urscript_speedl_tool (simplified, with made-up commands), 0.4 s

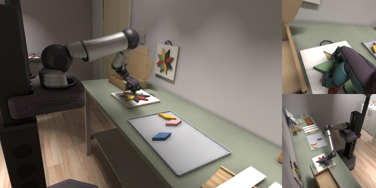R -19 428 1209, 7 96 27, 97 -1 -24, 23, tips 16 21 107, 17 72 108, 6 45 62, -10 43 56, -22 42 51. Base. Camera 465, 3 35 94, 100 -8 0

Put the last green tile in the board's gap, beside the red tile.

speedl(in_tool([-0.015, 0.009, 0.012, -0.08, -0.07, 0.01]), a=5)
rq_move(234)
set_thumb([0.000, 0.000, 0.000])
set_index([0.000, 0.000, 0.000])
set_middle([0.000, 0.000, 0.000])
set_ring([0.000, 0.000, 0.000])
set_little([0.000, 0.000, 0.000])
set_base([0.000, 0.000, 0.000])
